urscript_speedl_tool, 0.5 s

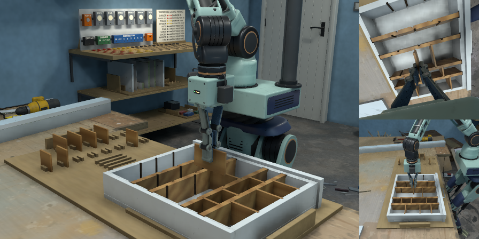R 74 340 948, 1 100 0, 71 -1 71, 5. Base. Camera 1268, 0 26 96, 100 -1 0

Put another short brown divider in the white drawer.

speedl(in_tool([0.001, 0.000, 0.044, 0.02, 0.00, -0.02]), a=5)
rq_move(255)
set_base([0.000, 0.000, 0.000])
